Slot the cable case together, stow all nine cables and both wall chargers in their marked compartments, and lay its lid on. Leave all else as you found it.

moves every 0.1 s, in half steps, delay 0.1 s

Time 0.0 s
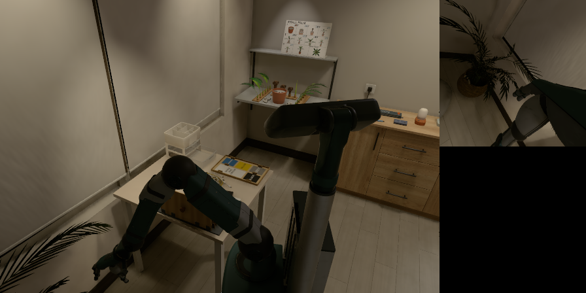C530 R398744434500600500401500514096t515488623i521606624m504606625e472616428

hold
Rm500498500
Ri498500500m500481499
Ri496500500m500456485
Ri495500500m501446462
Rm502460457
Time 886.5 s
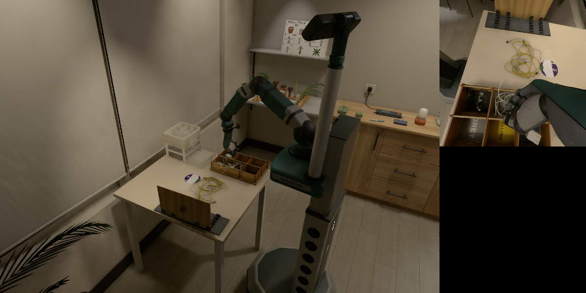C530 R527738657561576521444561444016t516532623i524563625m506564625e550619619

R491510467469406505500
R491510467466406506500
R490512469464408507500
R493518473461412507500
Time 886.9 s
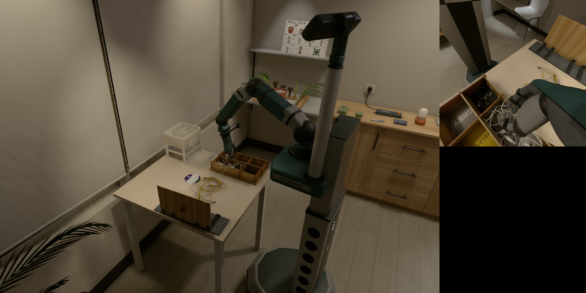C530 R524740652541584536487545411021t516529624i524565625m506565625e547620617

R494530478462420510500
R499548490473448507500
R502556504488478505500
R506540506
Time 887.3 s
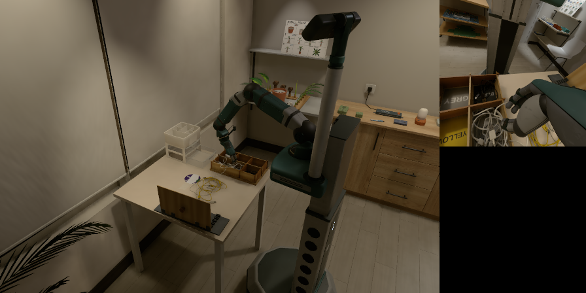C530 R523748648520593530528524407021t516529624i524565625m506565625e543626617

hold
R500500500
hold
R500504500
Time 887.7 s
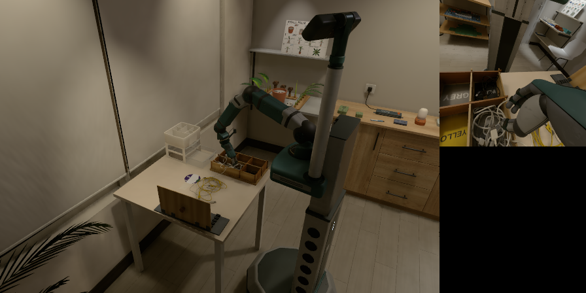C530 R523751649519593530528524407021t516529624i524565625m506565625e543630618

R503516502
R504528505500502500500
R505532507
R505528507500502500500
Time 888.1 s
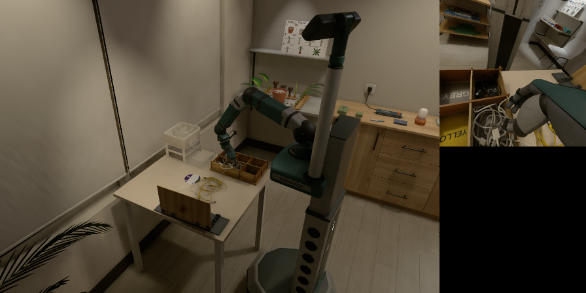C530 R524756650520593530527524407021t516529624i524565625m506565625e543634620

R502516504
hold
hold
hold
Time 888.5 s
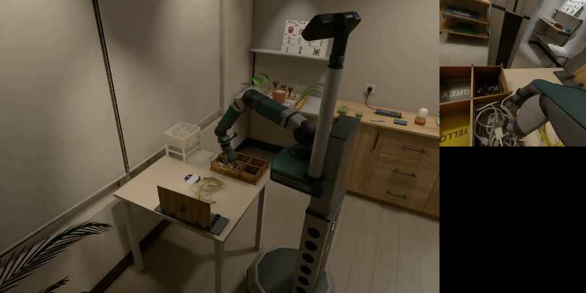C530 R524758650520593530527524407021t516529624i524565625m506565625e543635620

hold
Rt500504500i500495500m500496500
hold
Ri500495500m500496500
Rt499503500i500495500m500496500
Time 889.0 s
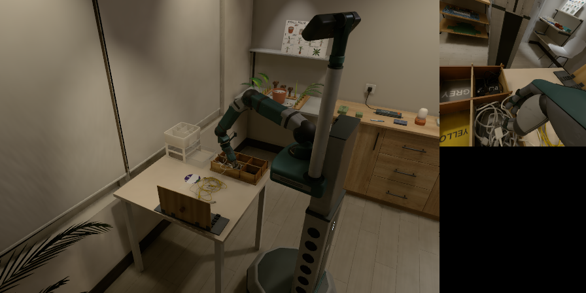C530 R524758650520593530527524407014t516532624i524560625m506561625e543635620

Rt499503500i500495500m500496500
Rt500503500i500495500m500496500
Rt500503500i500494500m500496500
Rt500503500i500494500m500496500
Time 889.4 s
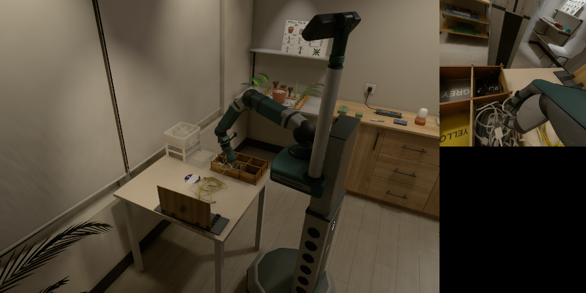C530 R524758650520593530527524407007t515535624i524555626m506557625e543635620

Rt500503500i500494499m500495500
Rt500504500i500494498m500495500
Rt500504500m500495500
Rt500504500m500495500
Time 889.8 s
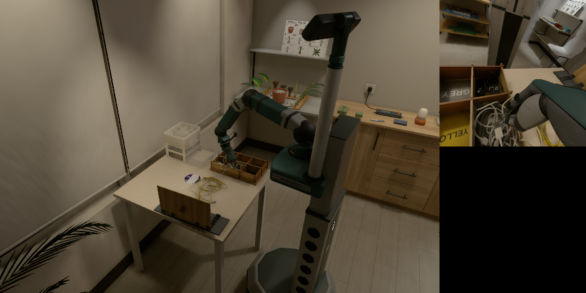C530 R524758650520593530527524407000t515538624i524548625m506551626e543635620

Rt500505500i499499500
Ri499500500m500498499
Rt501510497i498497499m499494497
Rt502517494i497493497m499490495
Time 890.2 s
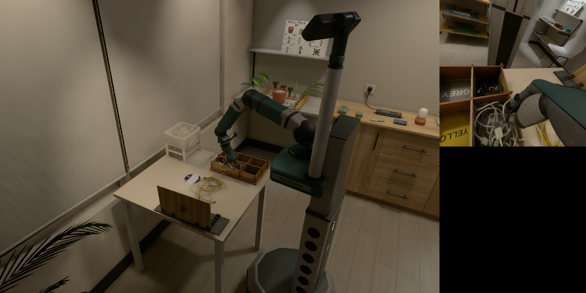C530 R524758650520593530527524407000t515538626i524548625m507550627e543635620

R500496500t502522491i497491496m498488494
R500492500
R500484500
R500476500
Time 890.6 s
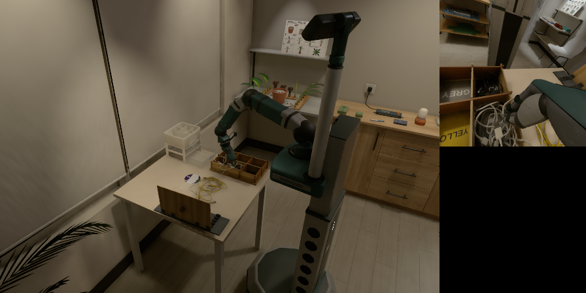C530 R524757650520593530527524407000t515539625i524547624m508547625e543635620

R500478500
hold
hold
R502500501
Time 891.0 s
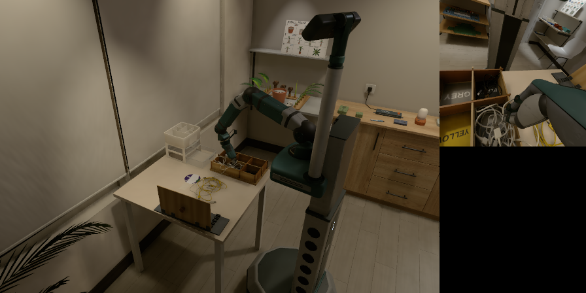C530 R524754650520593530527524407000t515539625i524546624m508547625e543632620

hold
hold
hold
R496482500507502504500
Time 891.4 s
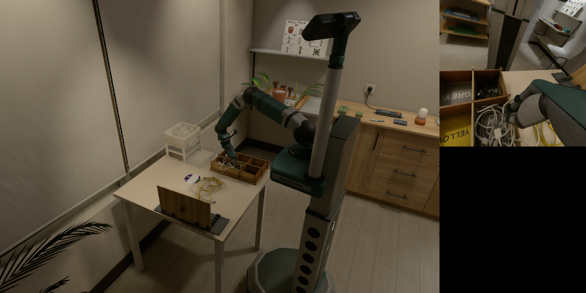C530 R524754651520593530527524407000t515539625i524546624m508547625e544632620

R492462502515504511500
R491450504519504516500
R491452504519504516500
R490454506517504515500
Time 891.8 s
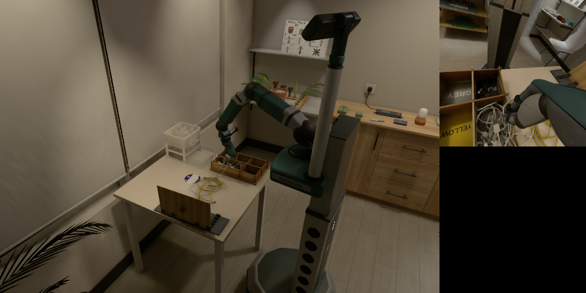C530 R523748651514592537523534409000t515539625i524546624m508547625e545623617

R492456507517506515500
R497456512516514512500
R508460518516526509500
R517468526515538506500
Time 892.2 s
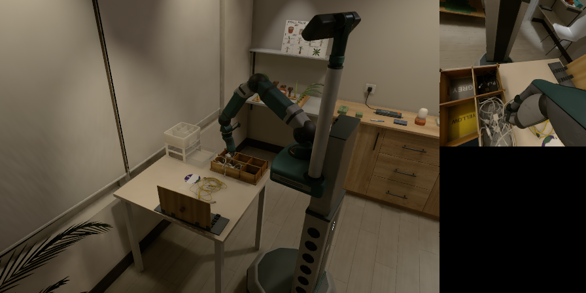C530 R521737654508587549512548413000t515539625i524546624m508547625e551610613

R521474531513546505500
R525478533510550503500
R526480531510550503500
R525480528510558503500
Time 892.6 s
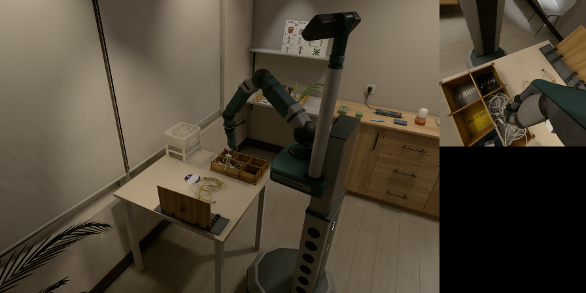C530 R526732660522583551482555419000t515539625i524546624m508547625e556606614

R522486522510566503500
R512502503509572501500
R504518481506576501500
R498528468506578501500
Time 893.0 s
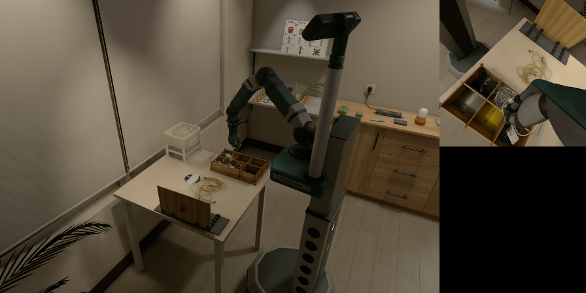C530 R530730663541580543451559436000t514539625i524546624m508547625e558605615

R497530466506578501500
R497530466505578503500
R497528470503572502500
R498518480502546501500
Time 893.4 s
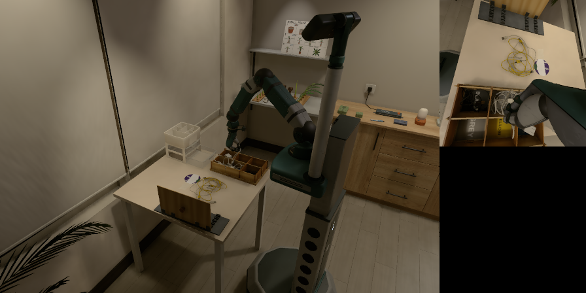C530 R530736654559580515423560479000t514539625i524546624m508547625e556607615

R500506493502518501500
hold
hold
hold
